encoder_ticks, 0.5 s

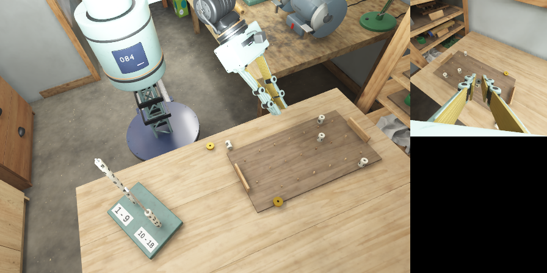R joints -32 46 138 6 -46 2, 665 372 206, 60 29 -74, 42 -91 -2, 18. Torso joints 240. Camera 1100 46 805, -57 12 -81, 36 93 -12
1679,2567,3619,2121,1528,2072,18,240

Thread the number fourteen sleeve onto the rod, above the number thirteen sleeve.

1751,2503,3643,2234,1570,2048,0,240
